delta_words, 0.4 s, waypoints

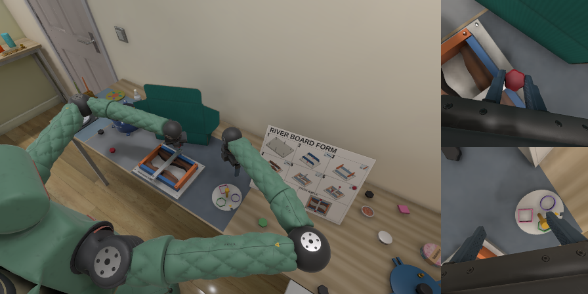R 45 884 654, 0 100 0, 48 0 -88, 105. L -244 918 833, -6 92 39, 99 -1 16, 31. Base. Camera 1039, -1 75 66, 100 1 0

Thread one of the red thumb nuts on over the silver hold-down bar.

R right 1 down 2 away 2 tipaway 0 L right 1 down 3 away 1 tipaway 0 close 31 B500500500
